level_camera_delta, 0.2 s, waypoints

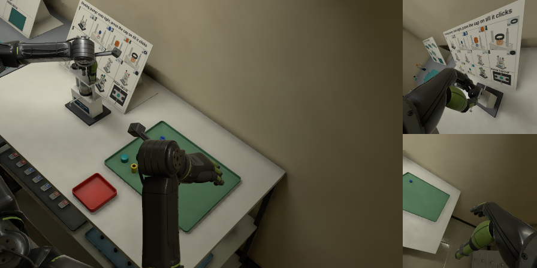R 61 790 557, 0 100 0, 76 0 65, 96, tips 15 -12 123, 21 106 124, 4 106 125, -13 107 122, -28 104 102. L -278 1016 1164, 0 100 0, 21 0 -98, 19, tips 17 -30 124, 24 -64 126, 6 -64 125, -10 -43 55, -22 -41 51. Base. Camera 2017, 8 74 67, 99 -11 0

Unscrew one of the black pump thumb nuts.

R500500500 L499502500500541500504t499503500i499497500m500496500r500500500l500500500 B500500500
